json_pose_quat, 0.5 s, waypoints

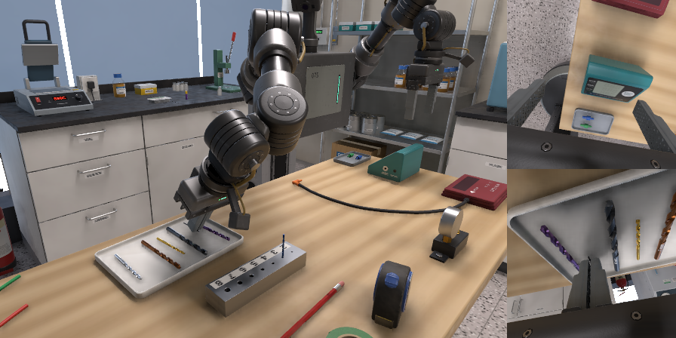R 367 -697 876, -54 -1 -84, 1 -100 0, 1. L 482 -66 1017, 0 0 -100, 0 -100 0, 110. Camera 850 -1012 1192, -68 65 -35, 69 73 1
{"right": {"position": [0.367, -0.697, 0.876], "rotation": [0.003, 0.959, 0.004, -0.283], "gripper": 0.001}, "left": {"position": [0.482, -0.066, 1.017], "rotation": [0.001, -1.000, 0.000, 0.000], "gripper": 0.110}}

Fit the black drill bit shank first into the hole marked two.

{"right": {"position": [0.427, -0.670, 0.927], "rotation": [0.015, 0.999, -0.032, 0.011], "gripper": 0.003}, "left": {"position": [0.482, -0.065, 1.017], "rotation": [0.000, -1.000, 0.000, 0.000]}}
